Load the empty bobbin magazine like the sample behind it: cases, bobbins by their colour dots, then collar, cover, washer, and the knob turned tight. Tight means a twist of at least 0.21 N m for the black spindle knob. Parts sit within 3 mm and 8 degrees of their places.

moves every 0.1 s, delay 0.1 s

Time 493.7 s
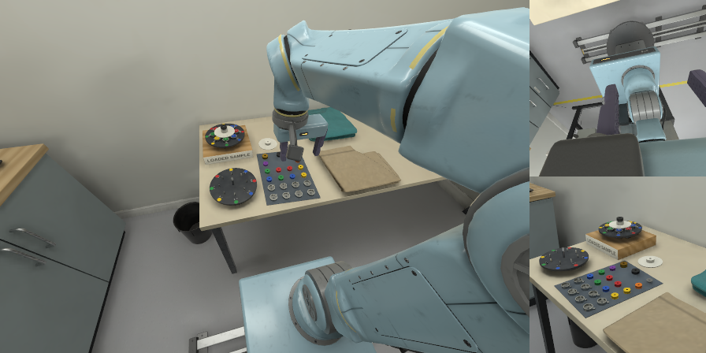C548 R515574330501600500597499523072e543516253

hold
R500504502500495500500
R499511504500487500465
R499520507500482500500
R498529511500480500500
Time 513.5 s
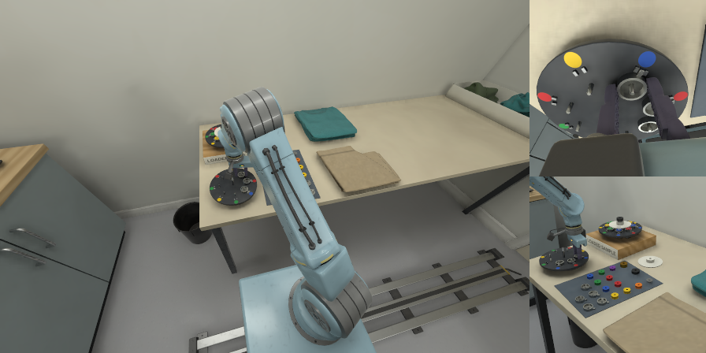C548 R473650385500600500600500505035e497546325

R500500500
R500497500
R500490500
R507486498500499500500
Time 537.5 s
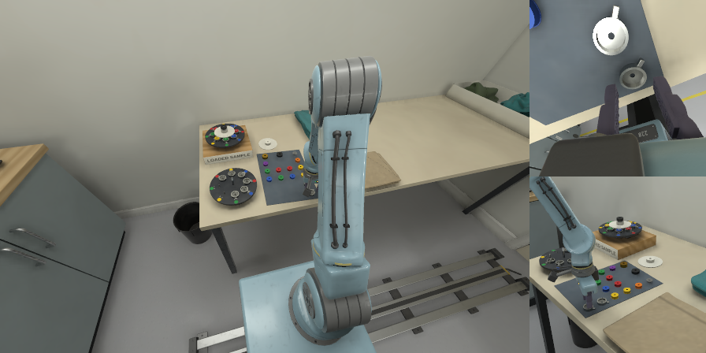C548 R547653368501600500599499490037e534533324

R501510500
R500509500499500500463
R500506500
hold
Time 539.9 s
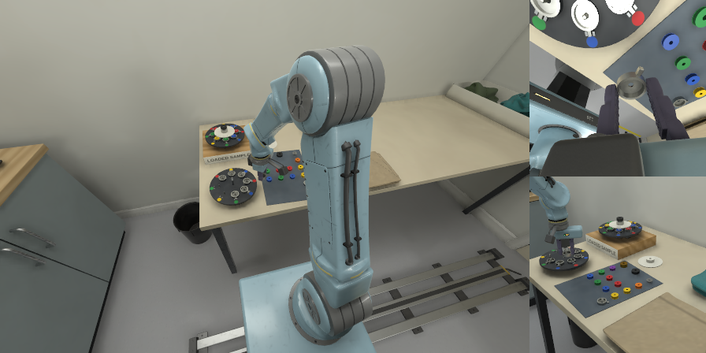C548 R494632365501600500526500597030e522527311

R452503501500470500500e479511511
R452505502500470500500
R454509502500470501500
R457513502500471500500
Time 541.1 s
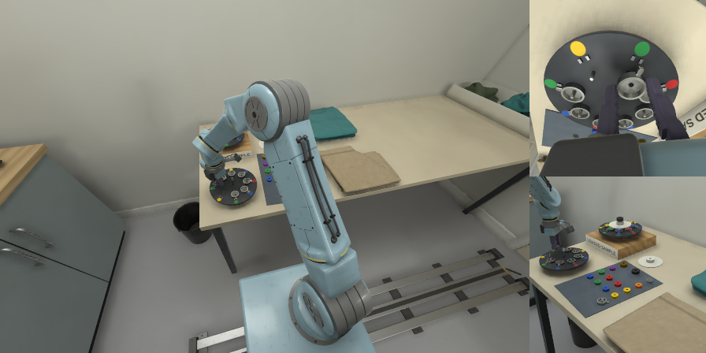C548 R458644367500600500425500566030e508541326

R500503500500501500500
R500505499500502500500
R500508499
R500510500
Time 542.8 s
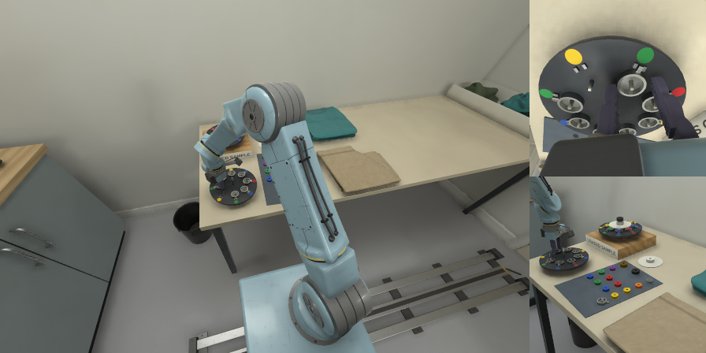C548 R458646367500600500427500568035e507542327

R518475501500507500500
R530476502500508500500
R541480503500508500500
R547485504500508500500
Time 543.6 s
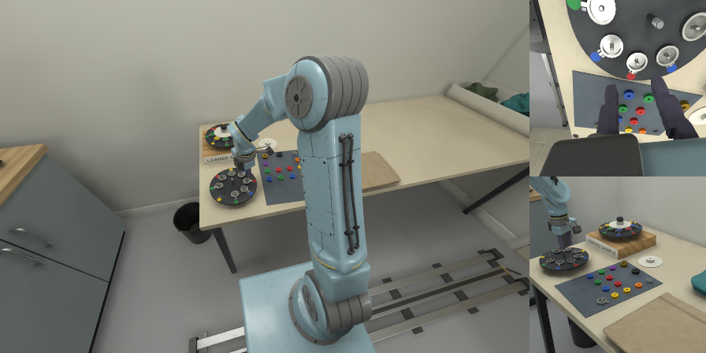C548 R492632370500600501444499583035e527529316

R551500505499509500500
R550502505500508500500
R550503505500508500500
R549505504500508500500
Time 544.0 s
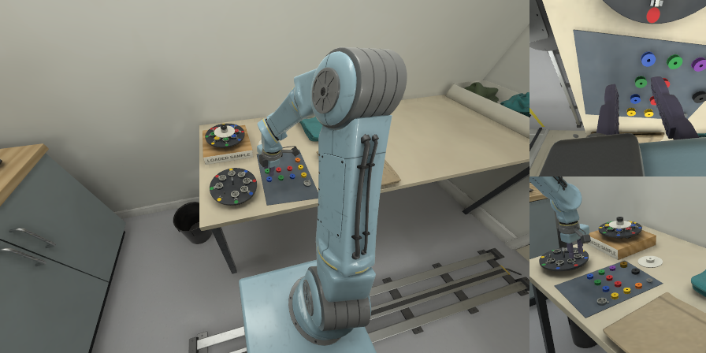C548 R514633372499600500455500589035e537527314

R549508505500508499500
R549511505500508499500
R547515505500508500500
R544519505500508500500
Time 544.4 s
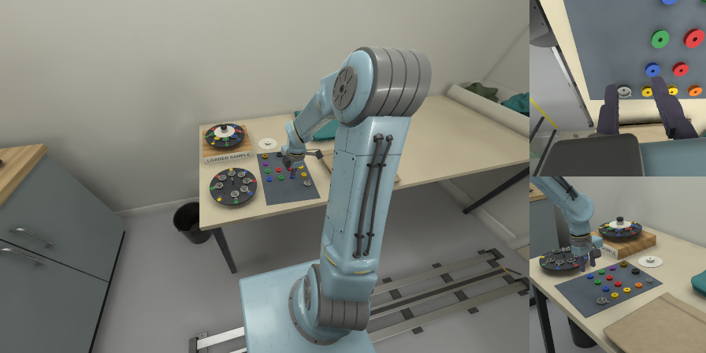C548 R535638374500600500467500594035e545528316

R541523504500508500500
R532525503500508500500
R523526502500508500500
R511522501500508499500
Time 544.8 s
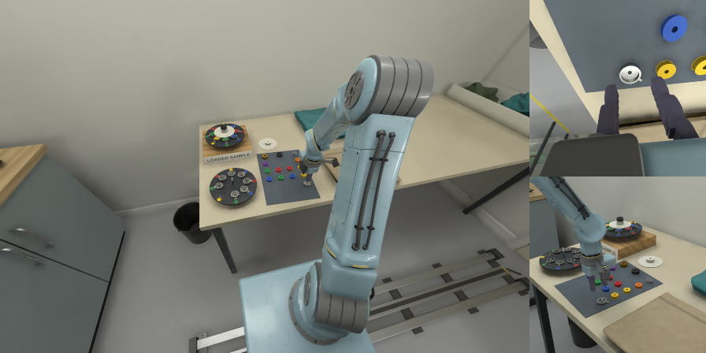C548 R549648376499600500478500598035e551533324

R504516500500508499500
R500509500e495504506
Re496501502
hold
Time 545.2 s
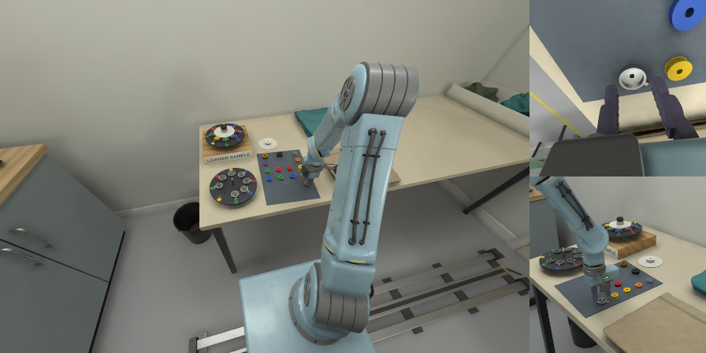C548 R550653376500600500485500599035e550535327

hold
R501504500
R501508500
R501510500
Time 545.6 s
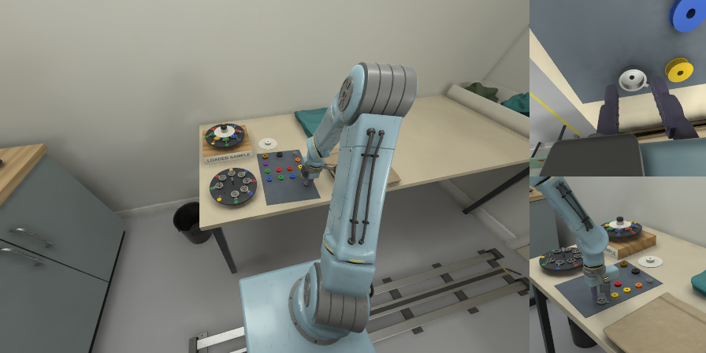C548 R551655376500600500485500599035e550536328

R500509500500500501465
R500505500
hold
hold
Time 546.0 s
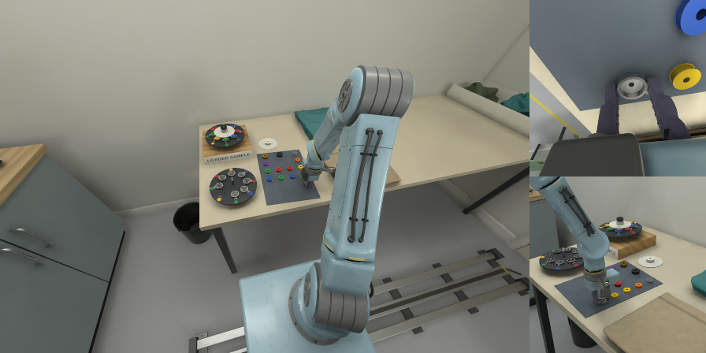C548 R551657376499600500485500599031e551537330

hold
hold
R500499500500501500500
R499493500500504500500
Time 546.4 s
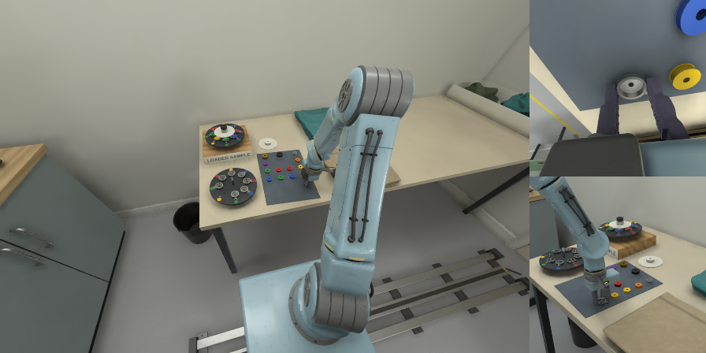C548 R551657376499600500486500599030e551537329

R496486500500510500500
R488481498500521500500
R478480496500531500500
R466481494500536500500
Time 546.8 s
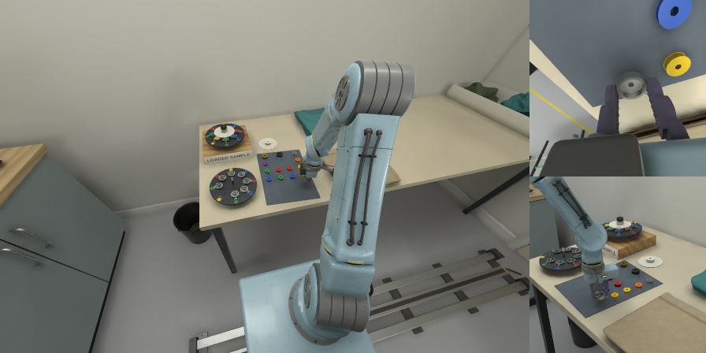C548 R545650375499600500515500599030e545533324

R459485494500537500500
R455488493500537500500
R452490493500537500500
R451492494500537500500
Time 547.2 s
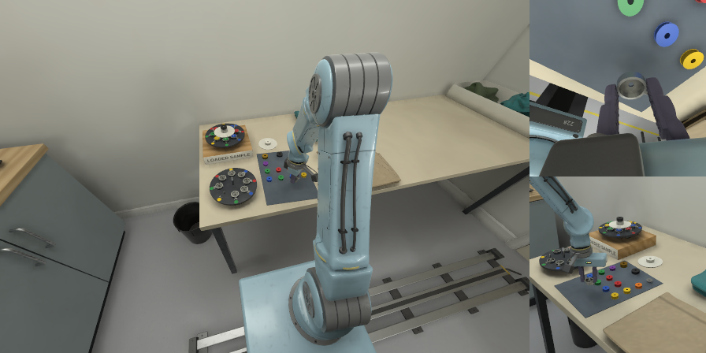C548 R527644372500600501565500576030e530530318

R452494495500537500500
R454495495499537501500e465502490
R454496494499538501500
R454497495500537500500
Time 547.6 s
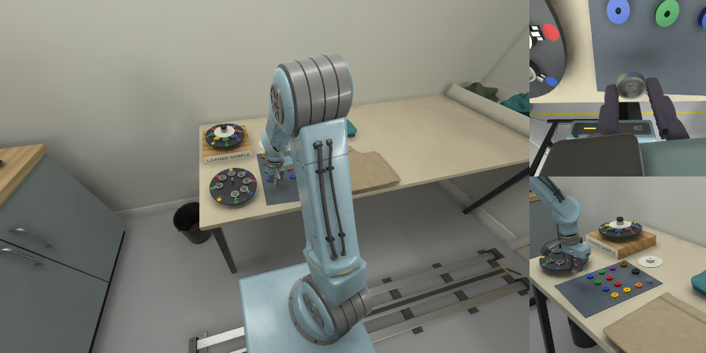C548 R506642369500600500596500529030e515530313

R455498495500537500500
R455498496500537500500
R456499496500537500500
R456500495500537501500
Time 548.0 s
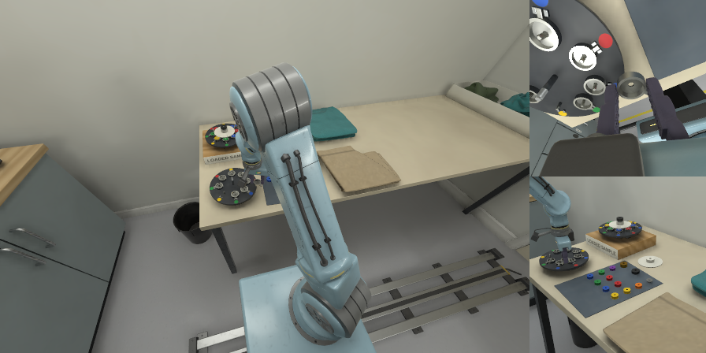C548 R486641367501600500597499474030e501533308

R458501495500537501500
R459501495499537501500
R462502495499537500500
R470503496500537500500
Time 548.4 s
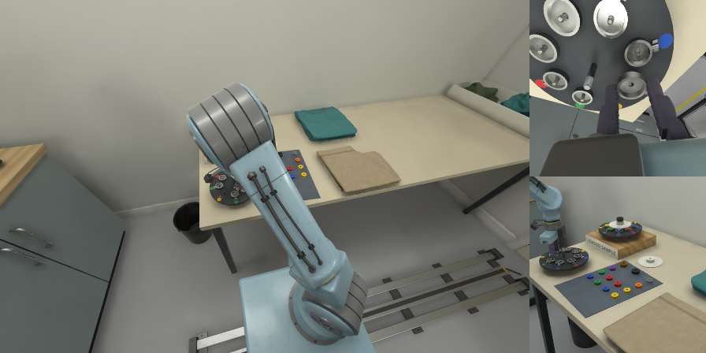C548 R469641365501600500569499427030e488538303

R476504497500537501500
R485505498500536501500e477513489
R492505499500534500500
R496503500500521500500
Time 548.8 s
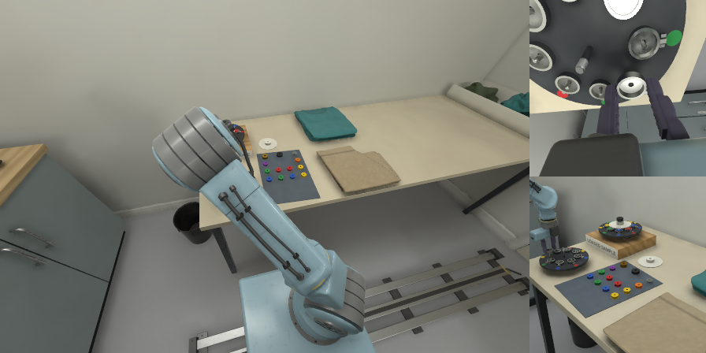C548 R461644364501600500521500402030e477544299

hold
hold
R500500499500500500500
hold
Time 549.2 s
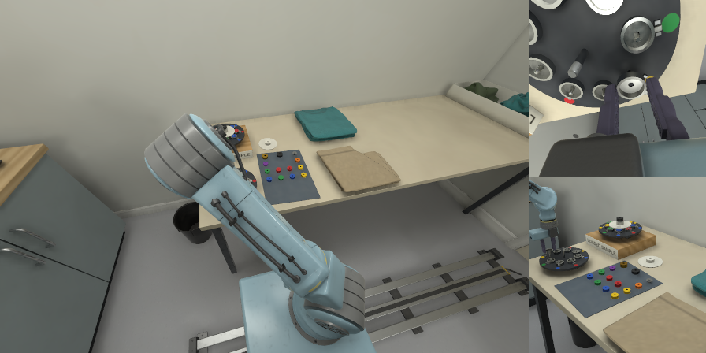C548 R461644364500600500515500401030e476545298

R500500500
hold
R500503500
R500506500
R501509500
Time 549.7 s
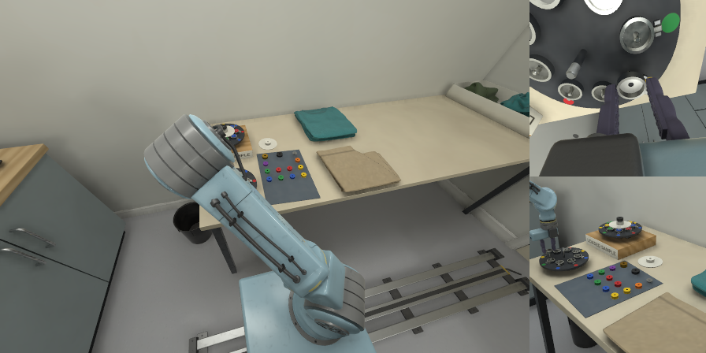C548 R461645364500600500515500401030e476545299

R501510500
R500509500
R500508500
R500505500
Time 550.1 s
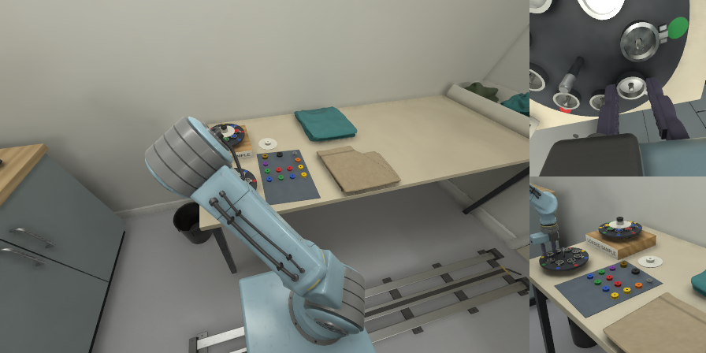C548 R461649364500600500515500401030e475547300

hold
hold
R500500500500500500510
R500500500500500500505
hold
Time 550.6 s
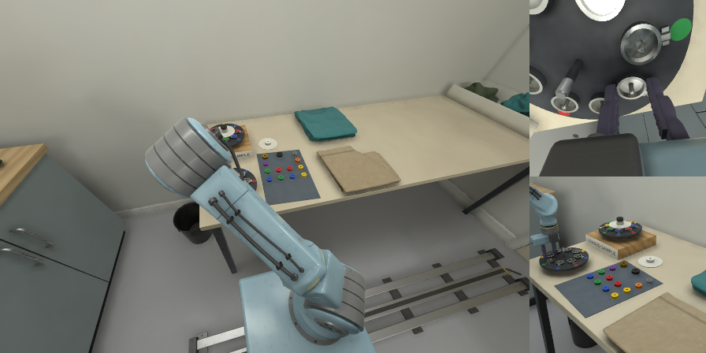C548 R461650364500600500515500401034e475547300

hold
R500499500500499500500
R500492500500497500500
R501485501500494500500
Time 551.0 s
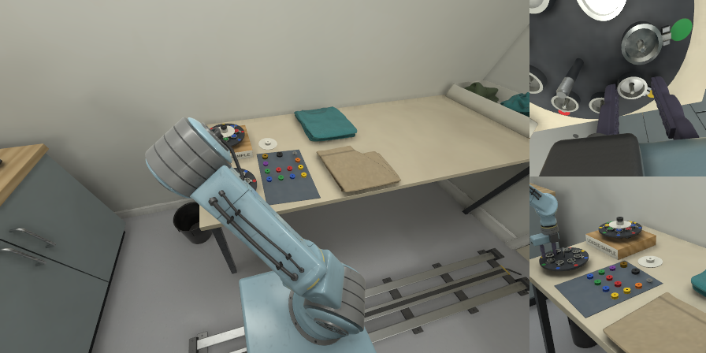C548 R461648364500600500517500401035e475547300

R506477504500485500500
R513474509500475500495
R525475515500470500500
R535481519500469500500
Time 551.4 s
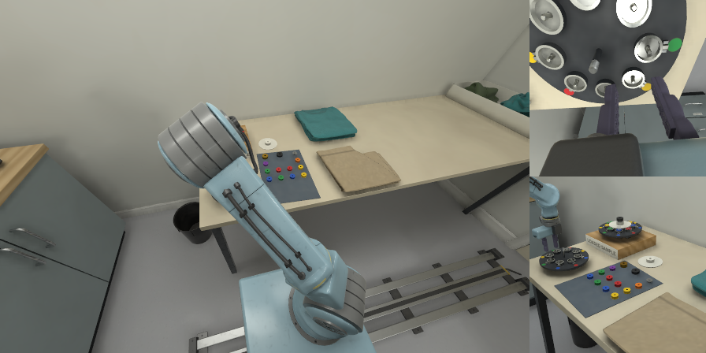C548 R467638368500600500547500412035e485540302

R542489522500469500500
R543496522500470499500
R544502523500470499500
R544508522500470500500
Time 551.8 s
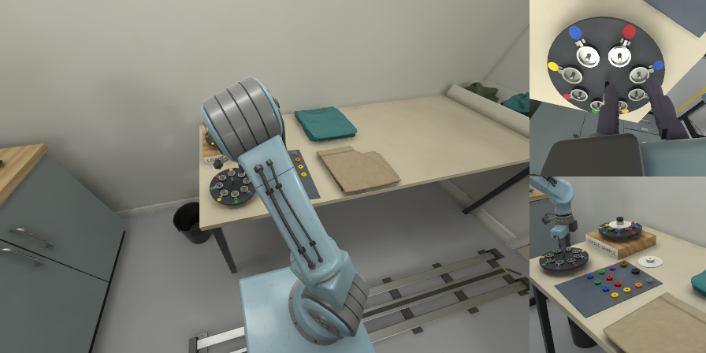C548 R485635378500600500581499442030e498536311

R542516520501469500500
R538523518501470500500
R529527513500470499500
R521529508500469499500
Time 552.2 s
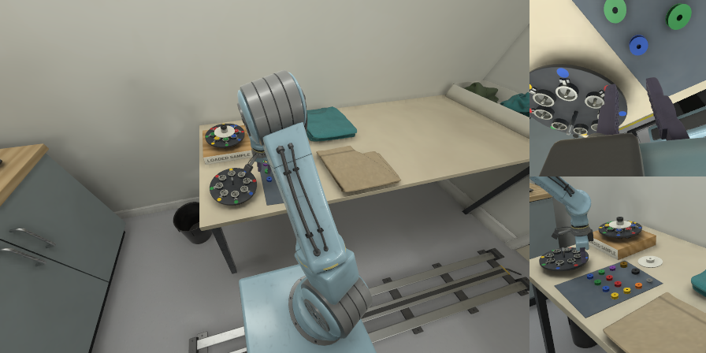C548 R502645385500600500599500484030e507539323

R511524501501469500500
R505518498501472500500
R501509498500483500500
hold
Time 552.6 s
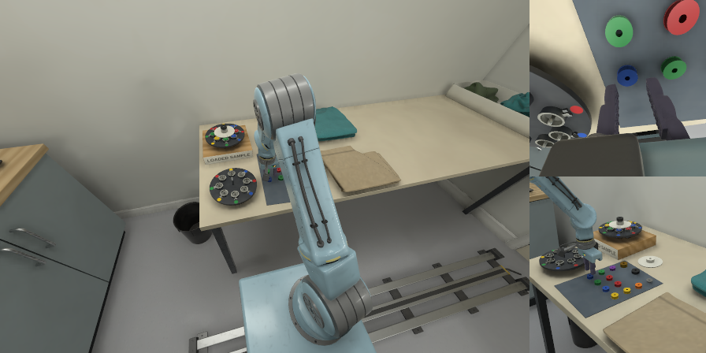C548 R505653385500600500598500522030e512541329

hold
hold
R499505500
R499510499
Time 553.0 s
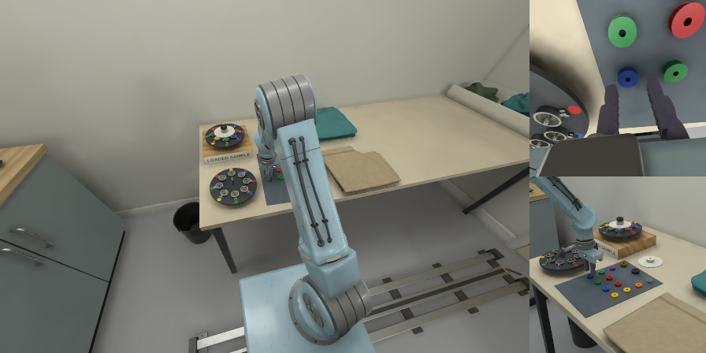C548 R505653385500600500597500522030e512542329

R499511500
R500508500
R500504500
hold
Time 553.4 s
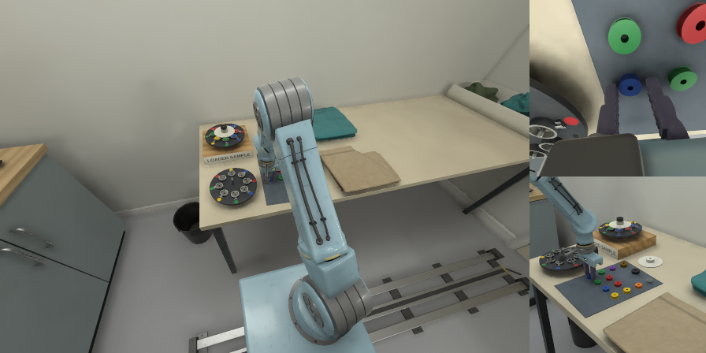C548 R504657385500600500597500522030e511543331

hold
R500500500501500499470
hold
R500500500500500500500
hold
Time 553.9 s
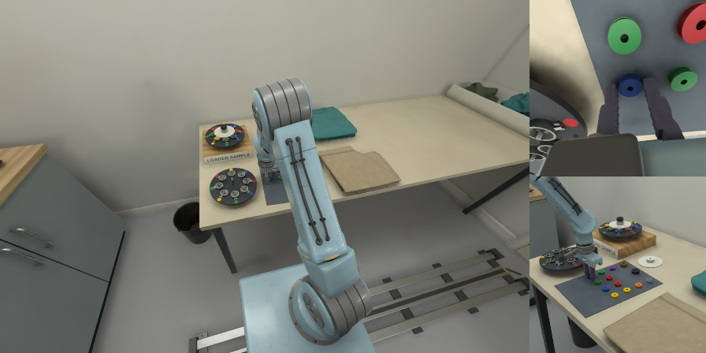C548 R504657385501600501597499522024e511543331

hold
hold
R500497500
R500491500
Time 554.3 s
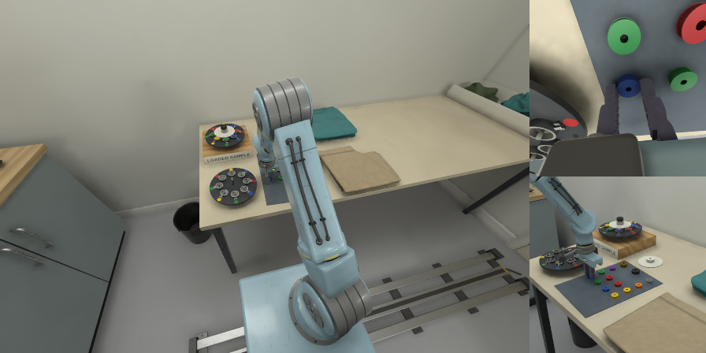C548 R504657385500600500598500522024e511543330

R497484500
R491478500
R481476499
R470478499
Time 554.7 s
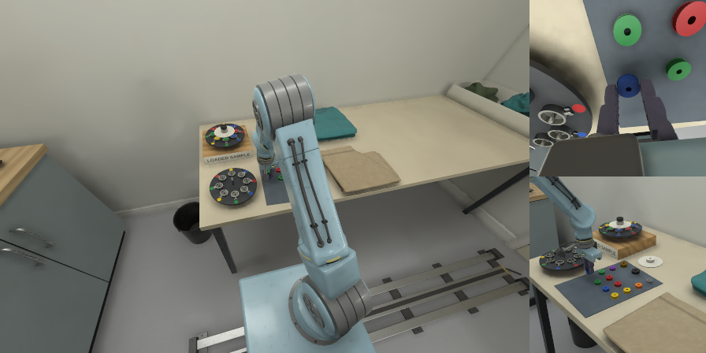C548 R502649385500600500598500522024e510540325

R461483500
R458490500
R459494499e478506495
R465498499e481507497
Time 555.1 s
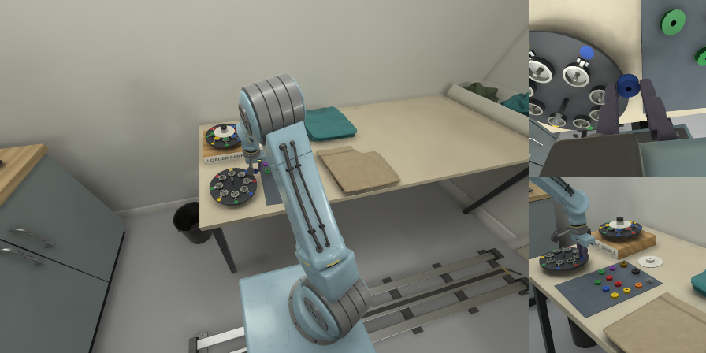C548 R485643385501600500598499522024e502541322

R474500500e486507499
R482503500
R488503500500499501500
hold
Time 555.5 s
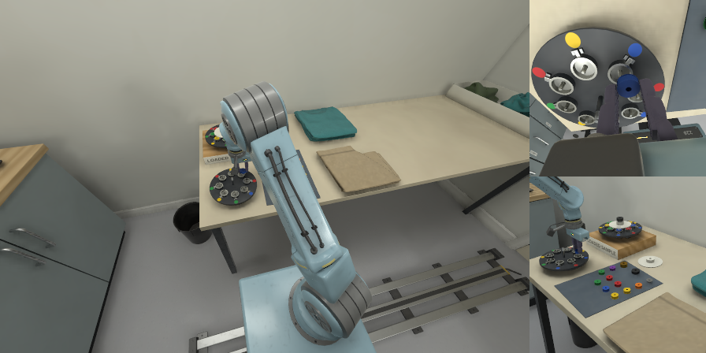C548 R475643384501600500597499522024e497543322

hold
hold
hold
R500503500501500498500
R500507500501500497500
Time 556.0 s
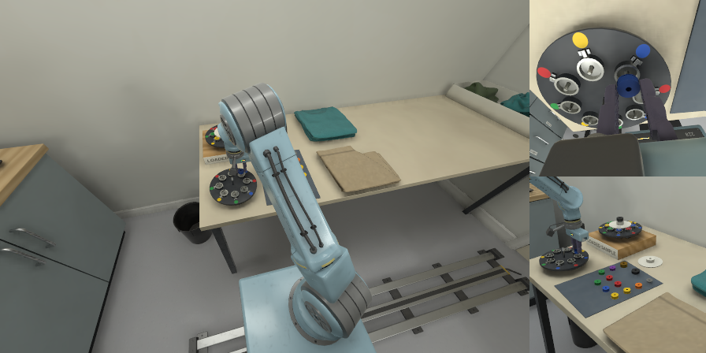C548 R474643384500600500597500523024e497543322

R500508500
R500507500
R500505500
R500505500
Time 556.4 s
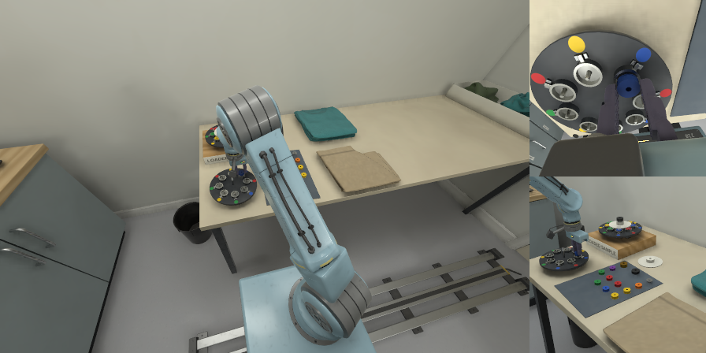C548 R474646384503600501597497523024e495545322

hold
R500501500
hold
hold
R500501500
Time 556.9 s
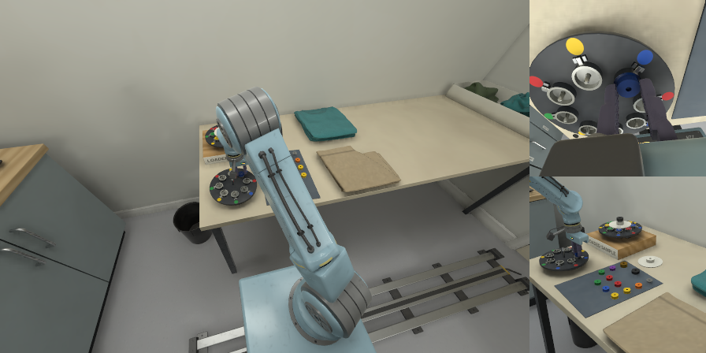C548 R474648384502600501597497523024e495545323

R500502500500500500510
R500502500500500500504
hold
hold
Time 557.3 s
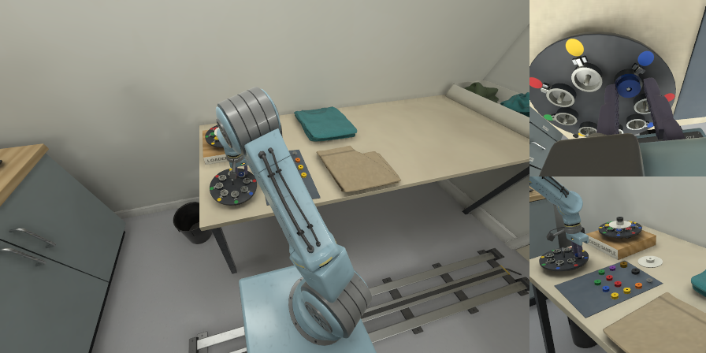C548 R474648384502600501597497523028e495545323

R501500500
R504495500
R509491500
R524490502500501500503
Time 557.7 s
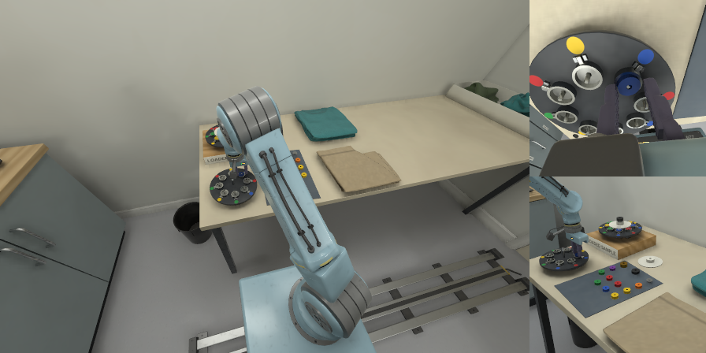C548 R475646384502600501597498523028e497544322

R540493504
R547497504
R551501503
R555504503500500501500
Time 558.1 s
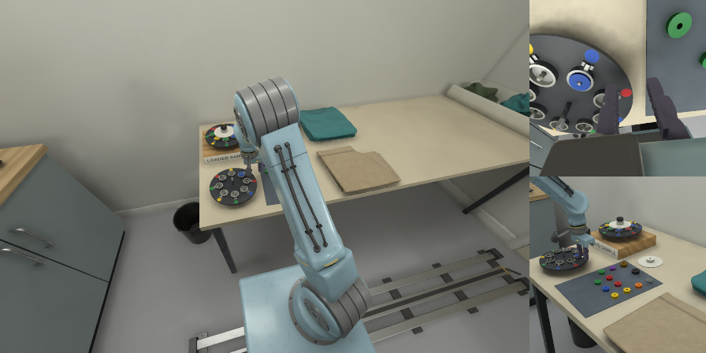C548 R494645386502600501597498522031e507540324

R553507503
R546510503
R536513502499500500500
R524514502
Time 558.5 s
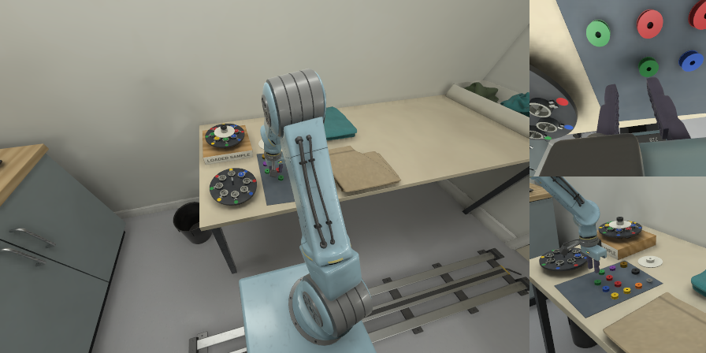C548 R514649387501600500597499523031e517539328

R514514501
R505508500
R501503500
hold
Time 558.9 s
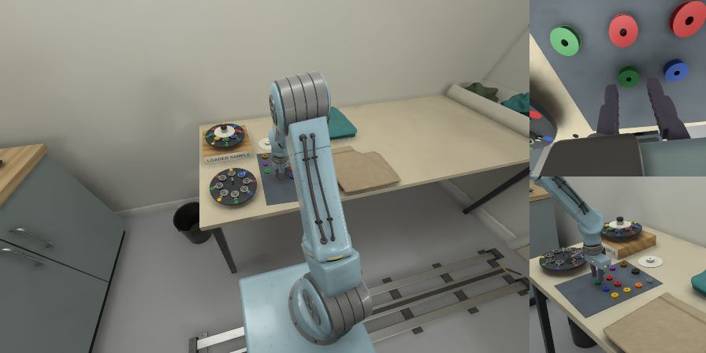C548 R518653387501600500597499522031e519541331

hold
R499504500
R499509500500500501500
R500510500
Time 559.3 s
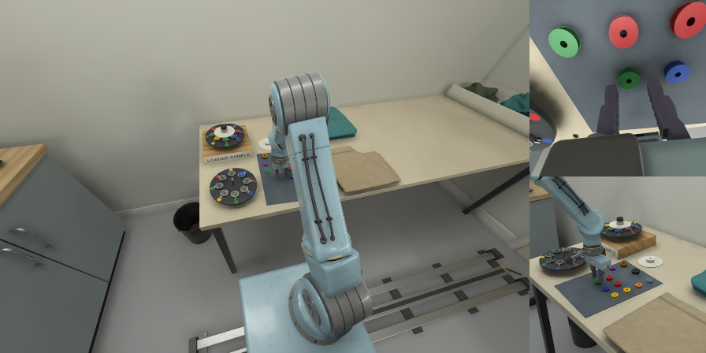C548 R518655387500600500597500522031e519542332

R501508500
R500504500
hold
hold
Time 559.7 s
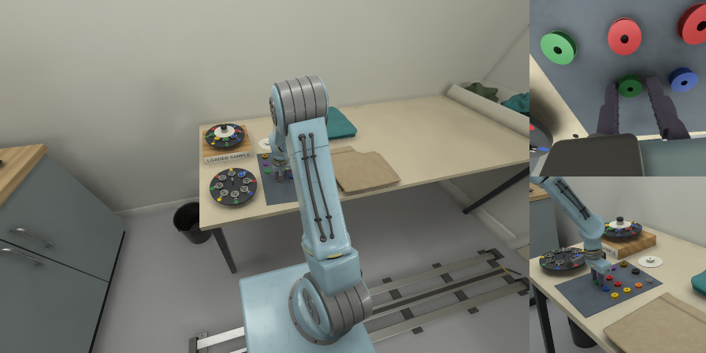C548 R518657387500600500597500522031e519543333

R500500500500500500469
hold
hold
hold
hold
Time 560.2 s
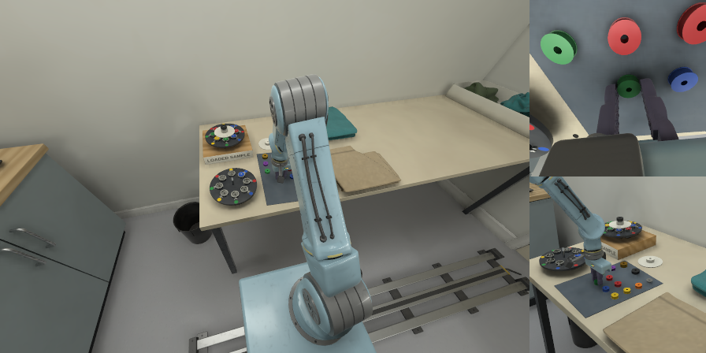C548 R518657387500600500597500522024e519543333

hold
R500496500
R500490500
R495483497500499500500
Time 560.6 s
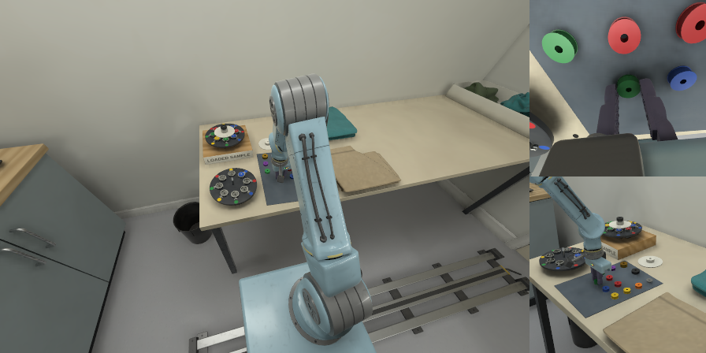C548 R518655387500600500597500522024e519542332

R488478493500498500500
R479478487
R470480481500498500500
R462484476
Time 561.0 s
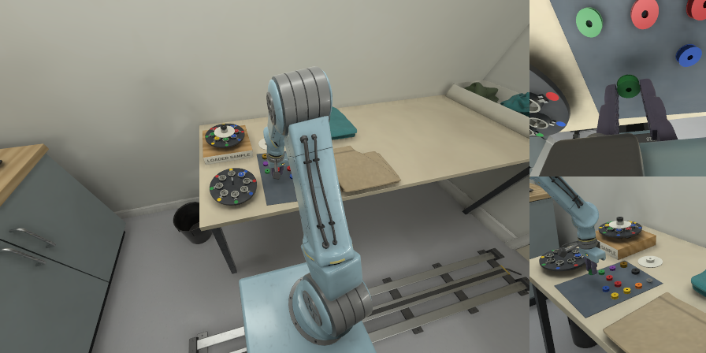C548 R509646382500600500597500525024e516536324

R459488475500498500500
R458492474e480494478
R458494474499499500500e480496479
R458497474499498500500e481497482
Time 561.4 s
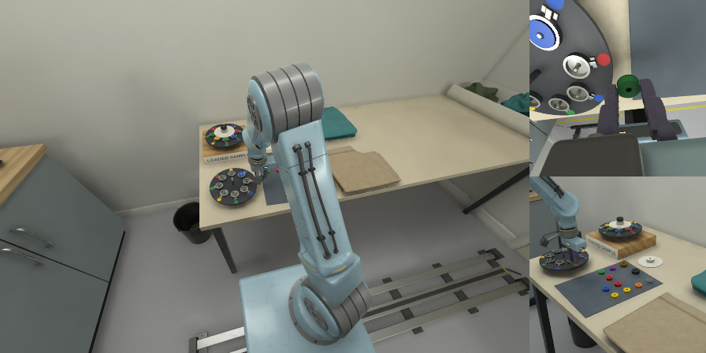C548 R491642371500600500596500527024e508533314

R459499475500498500500
R462500477
R468501480500498500500
R475503485
